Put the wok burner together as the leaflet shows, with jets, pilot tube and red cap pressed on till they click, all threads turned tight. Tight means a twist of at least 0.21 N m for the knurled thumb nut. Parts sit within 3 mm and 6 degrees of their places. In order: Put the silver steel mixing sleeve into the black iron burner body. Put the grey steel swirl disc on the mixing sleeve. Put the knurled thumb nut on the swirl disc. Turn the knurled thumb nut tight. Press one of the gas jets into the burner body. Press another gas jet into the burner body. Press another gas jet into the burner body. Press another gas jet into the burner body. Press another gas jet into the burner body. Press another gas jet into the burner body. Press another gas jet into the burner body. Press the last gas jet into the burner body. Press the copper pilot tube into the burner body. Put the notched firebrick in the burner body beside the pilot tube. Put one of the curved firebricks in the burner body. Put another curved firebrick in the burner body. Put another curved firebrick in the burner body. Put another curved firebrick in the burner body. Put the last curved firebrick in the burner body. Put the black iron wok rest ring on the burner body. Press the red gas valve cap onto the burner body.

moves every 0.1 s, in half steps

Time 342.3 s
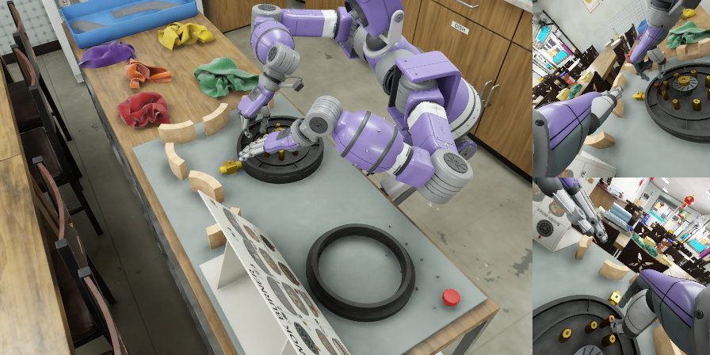C546 R484708495500600500413500451014t515527624i515567625m506544570r490540565e493669582 L502699451500600500594500465030t555396574i527356597m505346602r482355597e589677416

hold
Rm500500502
Rm500500502
R500502500m500500502
Rm500500502
R500502502m500500502
hold
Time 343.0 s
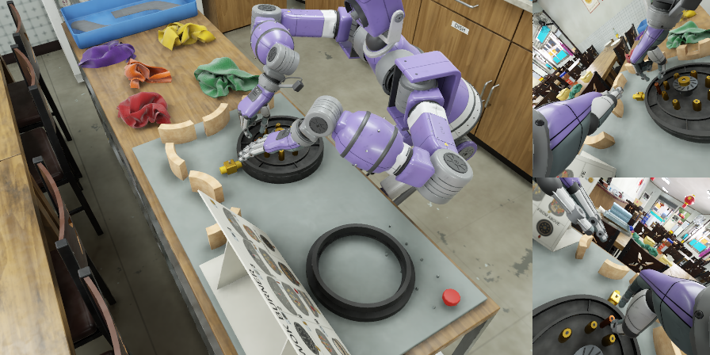C546 R484709495500600500413500451014t515527624i515567625m506543573r490541566e493669582 L502699451500600500594500465030t555396574i527356597m505346602r482355597e589677416

hold
hold
Rt500496501i500505501m500500504
Rt499484502i501518502m499503521
Rt499471501i504529501m498525543
Rt500467498i508531498m499549546
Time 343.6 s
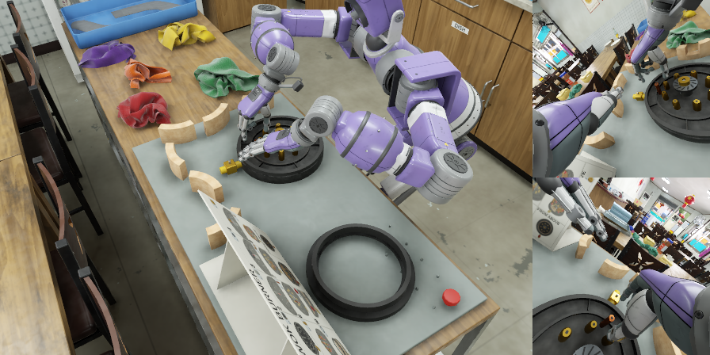C546 R484709495500600500413500451050t514507626i517590628m505553607r490541566e493670582 L502699451500600500594500465030t555396574i527356597m505346602r482355597e589677416

Rt501475497i507522497m500559530
Ri505511497m502539509
Rm502521500
Rm501507499
hold
